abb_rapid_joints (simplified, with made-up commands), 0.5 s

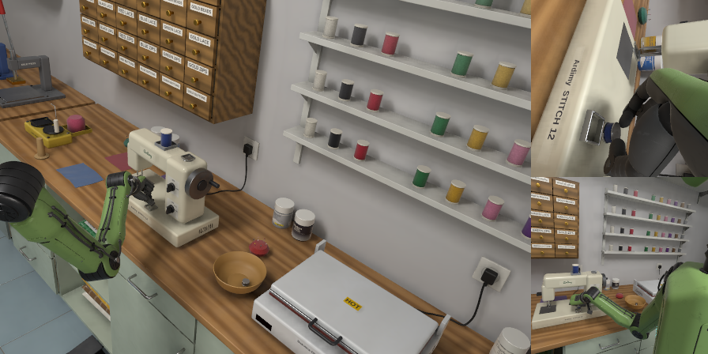R joints 17 22 98 -64 -33, 604 -372 96, 25 -65 -72, 94 35 0, 8, tips 18 30 107, 18 63 108, 6 44 69, -10 41 61. Torso joints 763. Camera -728 -587 984, 86 -12 -49, -6 -99 13
MoveAbsJ [17.4,21.7,97.8,-64.1,-32.7], v10, fine, tool0;
g_MoveTo 8.1;
Set_thumb [17.5,30.0,106.7];
Set_index [17.9,62.5,108.5];
Set_middle [6.4,43.5,68.6];
Set_ring [-10.2,41.0,60.8];
Set_torso [762.6];

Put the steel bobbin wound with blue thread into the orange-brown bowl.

MoveAbsJ [7.5,30.9,115.1,-77.8,-16.9], v200, fine, tool0;
g_MoveTo 4.5;
Set_thumb [17.4,32.6,105.9];
Set_index [18.7,58.5,106.5];
Set_middle [6.4,43.5,68.7];
Set_ring [-10.2,40.7,61.0];
